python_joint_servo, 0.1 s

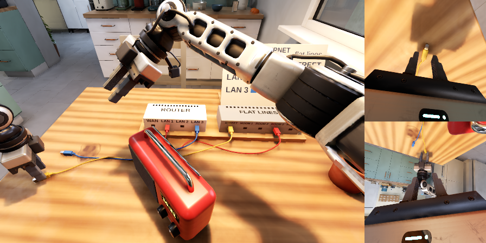R joints 87 -7 -69 52 -67 75 -75, 457 203 1017, -26 70 -66, -79 -55 -27, 34. L joints 78 83 -95 101 85 -74 147, 369 449 788, -1 1 -100, 78 62 0, 32. Torso joints 342. Base. Camera 124 8 1223, 76 7 -65, 9 -100 0
right.servo_j([1.520, -0.122, -1.210, 0.913, -1.161, 1.304, -1.309])
right.gripper.move(0.034)
left.servo_j([1.357, 1.451, -1.663, 1.762, 1.478, -1.290, 2.572])
left.gripper.move(0.032)
torso.move(0.342)
base.move(0.000, 0.000, 0.000)

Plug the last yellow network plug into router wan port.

left.servo_j([1.324, 1.438, -1.677, 1.747, 1.466, -1.244, 2.570])
